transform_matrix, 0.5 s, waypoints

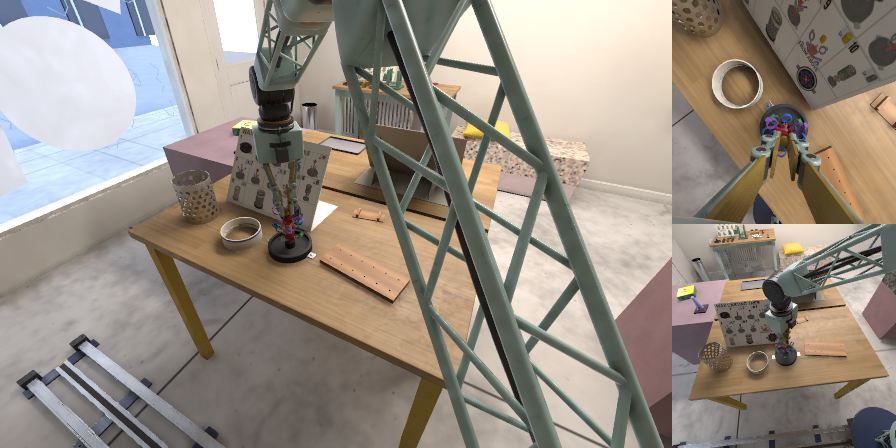R 812 376 164, 0 0 -100, 33 -95 0, 15. Base. Camera 67 211 651, 81 1 -59, 2 -100 0
matrix: 0.945 0.326 -0.001 0.812 0.326 -0.945 0.000 0.376 -0.001 0.000 -1.000 0.164; gripper: 0.015
base: 0.000 0.000 0.000

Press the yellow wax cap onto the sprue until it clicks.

matrix: 0.945 0.326 -0.002 0.812 0.326 -0.945 -0.001 0.376 -0.002 0.000 -1.000 0.162; gripper: 0.026
